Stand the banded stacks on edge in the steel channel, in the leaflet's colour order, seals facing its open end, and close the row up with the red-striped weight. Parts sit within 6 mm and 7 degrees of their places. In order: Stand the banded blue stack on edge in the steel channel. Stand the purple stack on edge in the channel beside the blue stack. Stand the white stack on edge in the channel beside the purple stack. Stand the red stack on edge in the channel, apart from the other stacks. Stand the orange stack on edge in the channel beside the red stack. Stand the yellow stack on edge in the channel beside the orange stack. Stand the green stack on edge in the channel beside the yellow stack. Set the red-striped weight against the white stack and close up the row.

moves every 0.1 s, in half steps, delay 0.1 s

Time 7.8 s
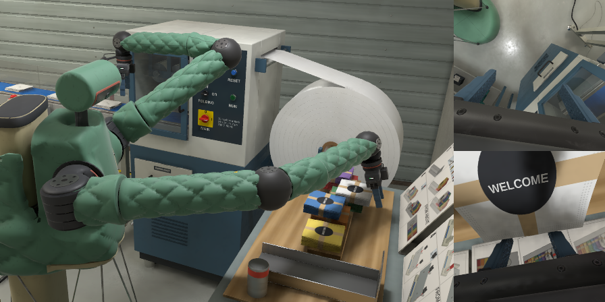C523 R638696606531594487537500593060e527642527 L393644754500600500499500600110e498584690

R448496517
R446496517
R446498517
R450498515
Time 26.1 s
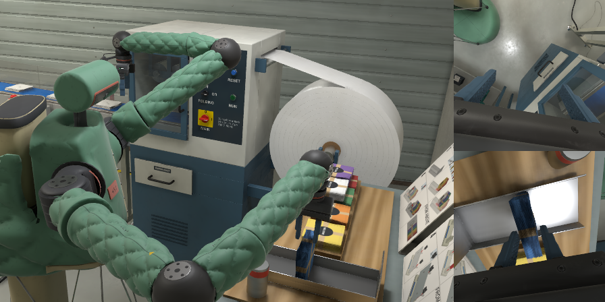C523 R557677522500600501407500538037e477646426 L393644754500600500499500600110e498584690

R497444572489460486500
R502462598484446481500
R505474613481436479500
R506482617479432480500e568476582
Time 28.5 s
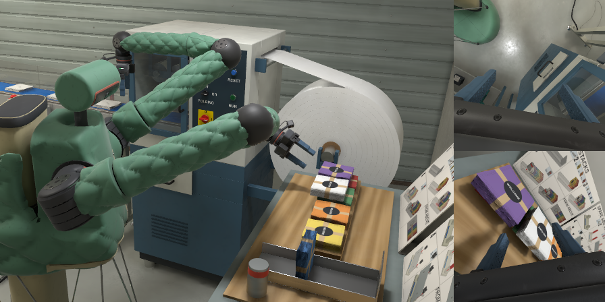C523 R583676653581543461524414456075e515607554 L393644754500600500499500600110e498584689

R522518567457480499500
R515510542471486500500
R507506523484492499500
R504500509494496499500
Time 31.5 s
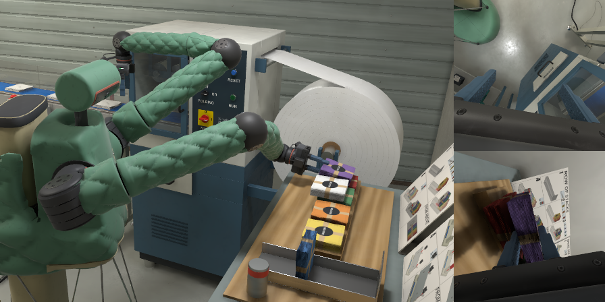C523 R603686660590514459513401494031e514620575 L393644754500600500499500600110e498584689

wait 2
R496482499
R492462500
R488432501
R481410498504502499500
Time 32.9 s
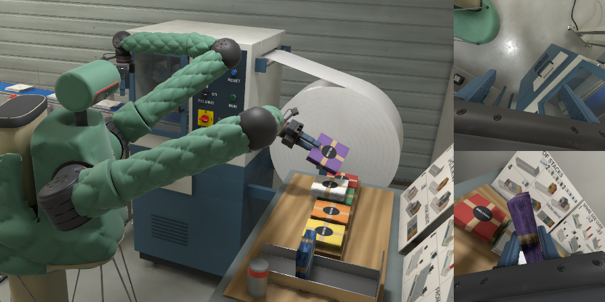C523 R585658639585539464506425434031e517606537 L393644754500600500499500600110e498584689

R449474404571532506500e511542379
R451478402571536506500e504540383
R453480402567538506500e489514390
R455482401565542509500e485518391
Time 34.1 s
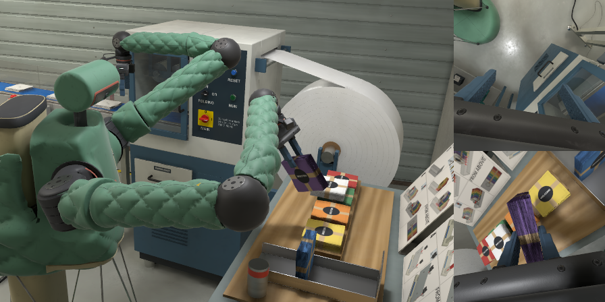C523 R557648579552585489428537441031e503621463 L393644754500600500499500600110e498584690

R471498392542560524500e450548408
R472498387540562524500e442544410
R475500381536560525500e434544408
R475498372530556524500e426540409
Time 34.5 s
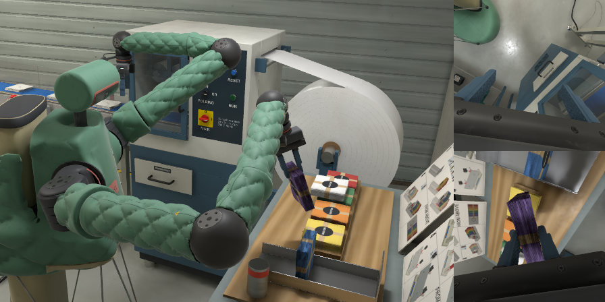C523 R551647556535594499407535491031e491630443 L393644754500600500499500600110e498584690

R476498368525552523500e420540413
R478506376521546520500e423536424
R486538413513530514500e441538445
R493568457506516507500e466540466
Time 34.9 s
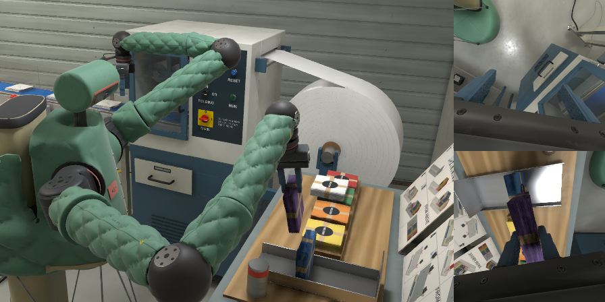C523 R545648530521598508407517532031e473638425 L393644754500600500499500600110e498584690

R498584488e486542482
R498578498e491536488
R496560503500500500500e497526495
R496534501
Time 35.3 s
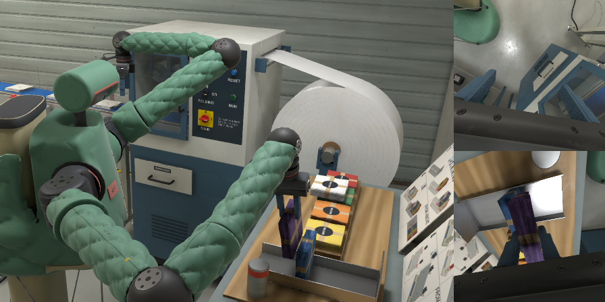C523 R545664524518598509409513539031e467645419 L393644754500600500499500600110e498585690

R496514503
hold
R498496502
hold
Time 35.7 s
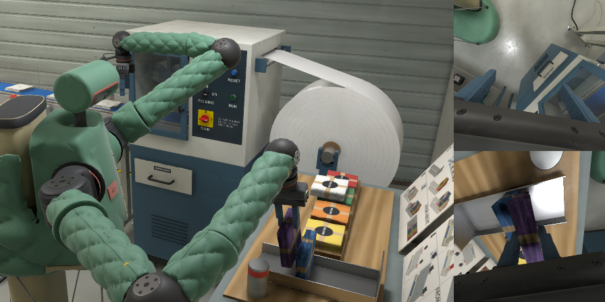C523 R544669524518598509409513539031e466647418 L393644754500600500499500600110e498585690

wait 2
R498496502
R499494504
hold
R496496503
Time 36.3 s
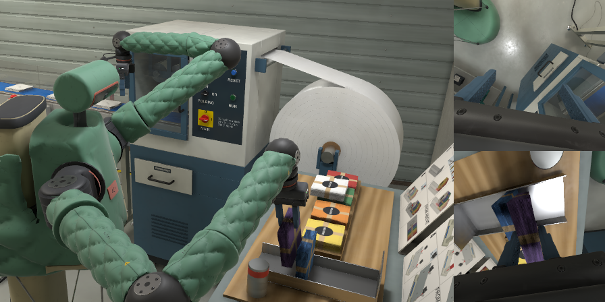C523 R545669524518598509409513539031e466647418 L393644754500600500499500600110e498585690

hold
hold
R498504500
R496512501
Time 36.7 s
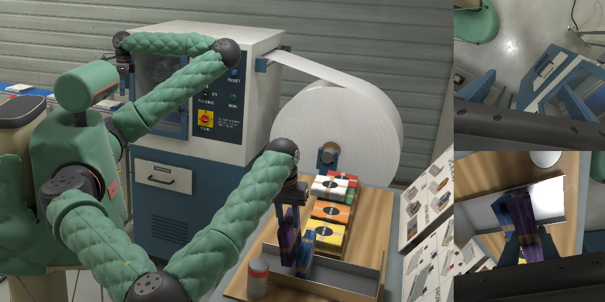C523 R544669524518598509409513539031e466647418 L393644754500600500499500600110e498585690

R496518501
R498520500
R496518493498500500500
R494516489496500503500
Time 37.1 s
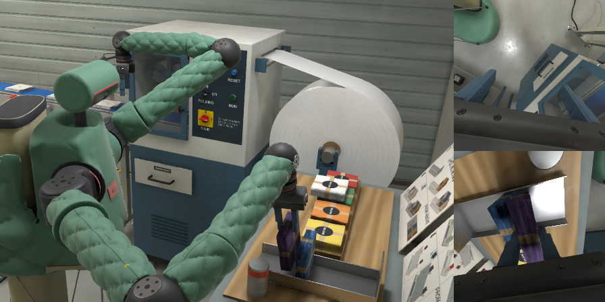C523 R544673524518598509409513539031e466649418 L393644754500600500499500600110e498585690

R497514495495500503500
R503516504491500504500
R508522511485500505500
R512528516483500506500
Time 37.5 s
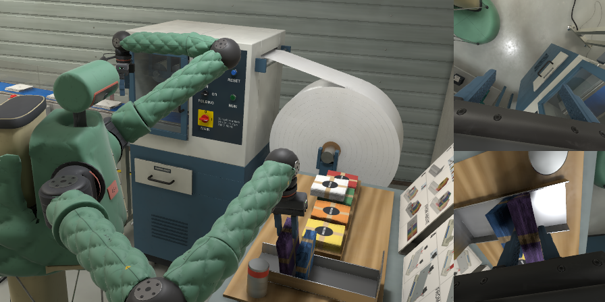C523 R545678523515599504409513539031e469650420 L393644754500600500499500600110e498585690

R509526514485500505500
R506518511490500502500
R503510505
R500504502500500500510e508496507
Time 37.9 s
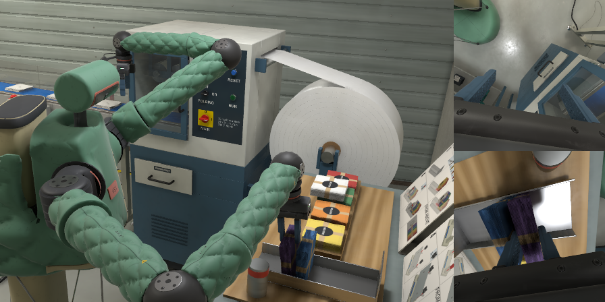C523 R547683525512599495408513538031e474650423 L393644754500600500499500600110e498585690

R500500500502500500506e502498502
hold
hold
hold
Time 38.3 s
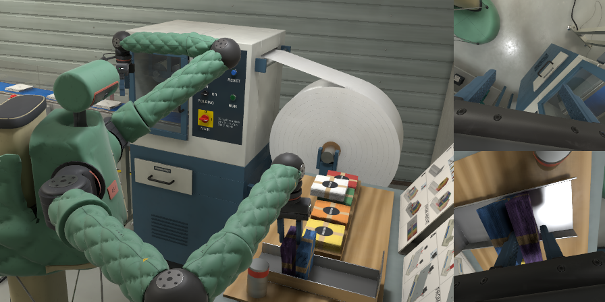C523 R547684526512599495408513537037e474649423 L393644754500600500499500600110e498584690

hold
R494482501
R492464502
R491440506498498498500
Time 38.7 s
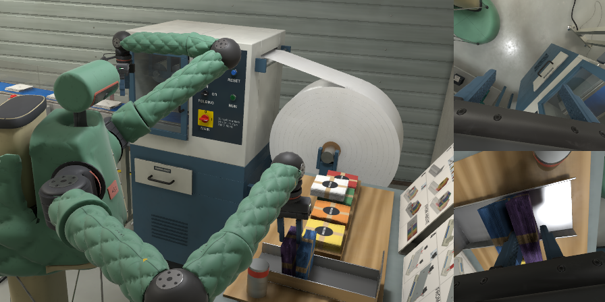C523 R547682526512599495408513537037e474649423 L393644754500600500499500600110e498584690

R491430514498492498538
R494436538491472494500
R498450566483452487500e552466552
R502464587476436485500e563464565
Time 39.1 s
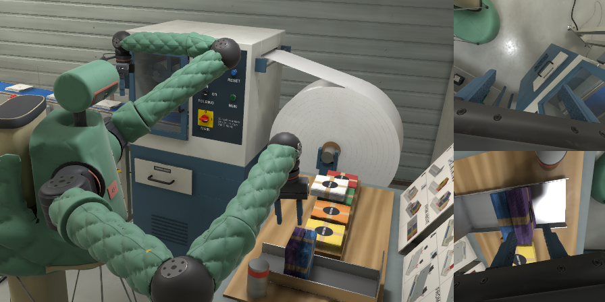C523 R546669531516598493404517524056e477644426 L393644753500600500499500600110e498584690

R505474593474432483500
R506482595470430484500
R505482593468430484500
R507486591467432487500e555466578
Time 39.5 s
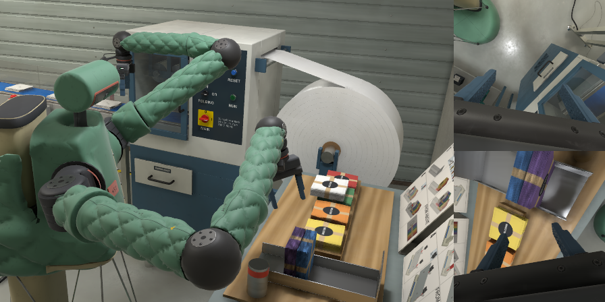C523 R548665550532593485408527472075e490637439 L393644754500600500499500600110e498585690

R509488592463432487500
R511490590461436488500
R513496589457436489500
R516498587453438490500
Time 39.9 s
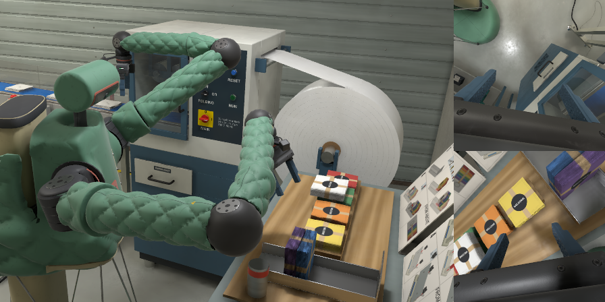C523 R551663570548585479435518426075e501629456 L393644754500600500499500600110e498584690

R518502586451440492500e538460594
R520506584449444492500
R520508584447444493500
R522512583443448494500
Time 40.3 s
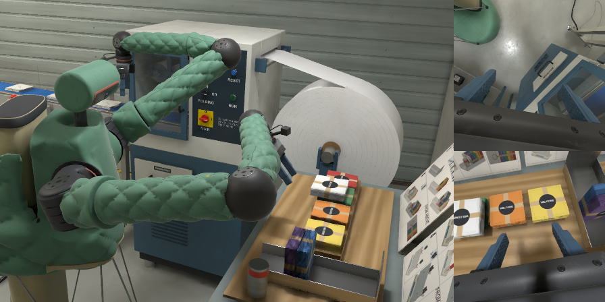C523 R556664588562573473473488405075e509620475 L393644754500600500499500600110e498584690

R526516583441450494500
R527522582440452496500
R529522580438456497500e512462616
R529526580436460497500e508462625
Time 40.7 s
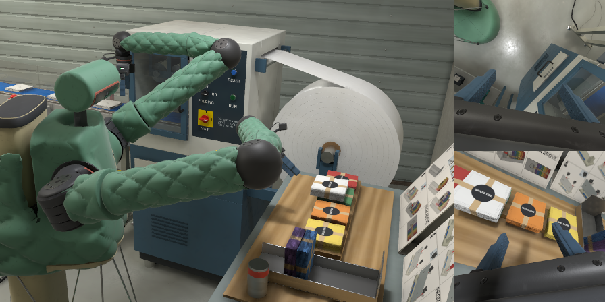C523 R562669606574559469505448415075e514611497 L393644754500600500499500600110e498584690

R529528582432462498500
R531530579432464498500
R530530575434468499500
R528526566443472500500
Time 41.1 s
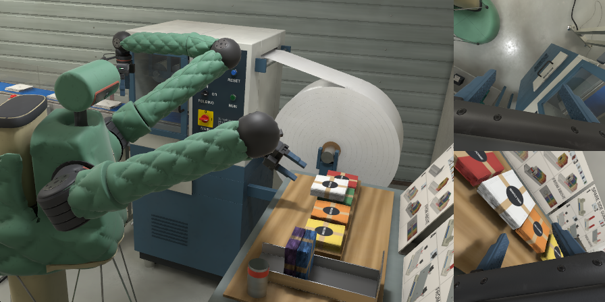C523 R570675623583542464524415454075e515603523 L393644754500600500499500600110e498584690

R522522555453478500500
R514514536467486499500
R506508521480490500500
R504500507
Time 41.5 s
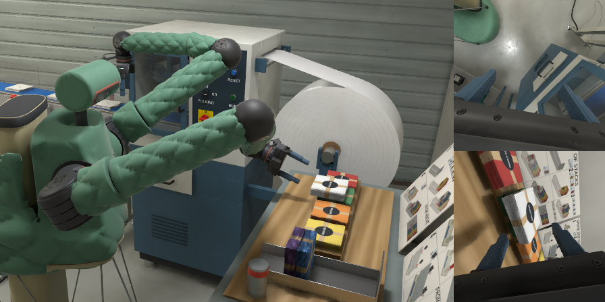C523 R575680633588531464528405486075e514600542 L393644754500600500499500600110e498584689

R500498500498498500500
hold
hold
hold
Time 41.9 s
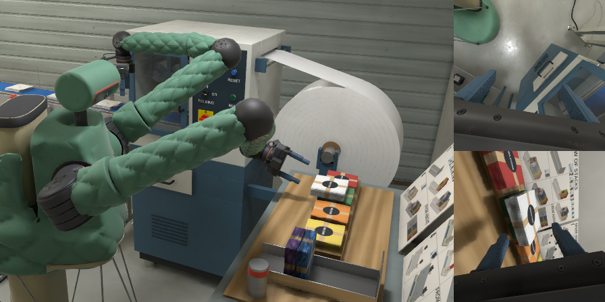C523 R575680634588531465529405489075e514600544 L393644754500600500499500600110e498584689

R498496498
R497496496
R497496495
hold
hold
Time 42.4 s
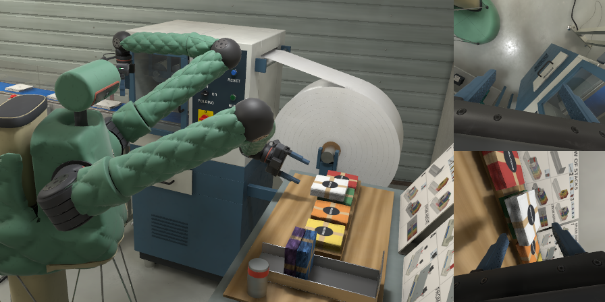C523 R575680634588531465529405489075e514600543 L393644754500600500499500600110e498584689

hold
R509506494499500494500
R520514490495500487500
R532524485494502479500
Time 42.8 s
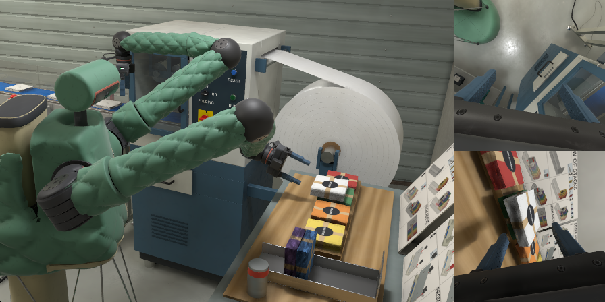C523 R577682633590527464525404491075e514601545 L393644754500600500499500600110e498584689

R539526484493502477500
R543522481494500483500
R541510481496500491500
R531502483
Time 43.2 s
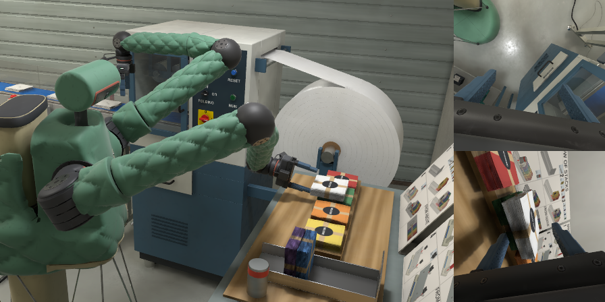C523 R585687630592515463514401494075e515605548 L393644754500600500499500600110e498584689

R522498487500500500460
R511494492500500500460
R504494497500500500460
R500494498500500500460
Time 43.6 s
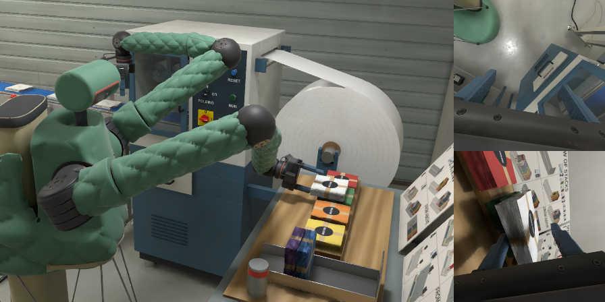C523 R589687628592514463513401495061e516605547 L393644754500600500499500600110e498584689

R498496498500500500477
hold
hold
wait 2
R496482499
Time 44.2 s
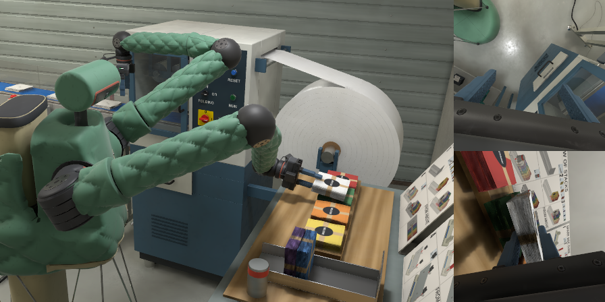C523 R589687628592514463513401495031e516605547 L393644754500600500499500600110e498584689

R492464500
R488436501502500500500
R484414499504500499500
R473404487518504500500
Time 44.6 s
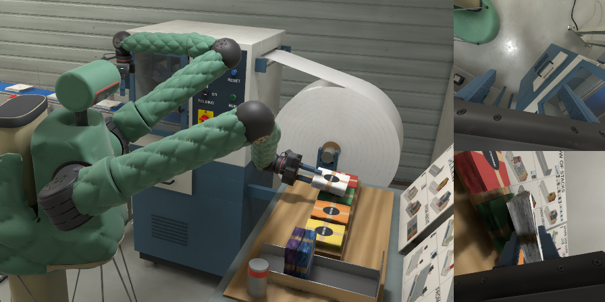C523 R588680628592514463513401495031e514601546 L393644754500600500499500600110e498584689

R463410471535506501500
R457434450553510501500e502492412
R454458438567514500500e511514396
R451470433574518501500
